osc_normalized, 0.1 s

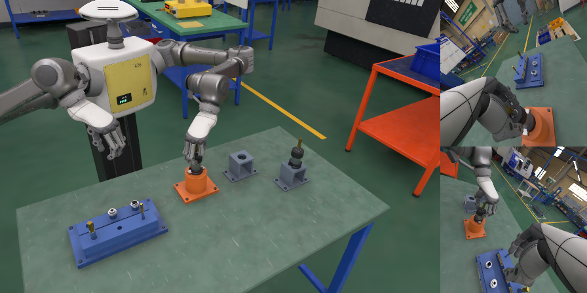R 547 -350 253, -1 0 -100, 92 39 0, 30, tips 15 28 134, 25 74 135, 7 74 135, -11 74 131. L 640 -108 151, 1 1 -100, -33 95 1, 34, tips 14 -24 134, 26 -74 135, 7 -74 135, -10 -44 65. Base. Camera 1235 -666 774, -54 61 -58, 73 68 4

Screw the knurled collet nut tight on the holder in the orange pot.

[0.000, 0.000, 0.000, 0.000, 0.000, 0.000, 0.42, 0.000, 0.000, 0.000, 0.000, 0.000, 0.000, 0.000, 0.000, 0.000, 0.000, 0.000, 0.000, 0.000, -0.002, 0.000, -0.003, -0.002, -0.312, 0.63, 0.006, -0.005, 0.000, 0.000, 0.000, 0.000, 0.000, 0.000, 0.000, 0.000, -0.006, -0.005, 0.000, 0.000, 0.000]
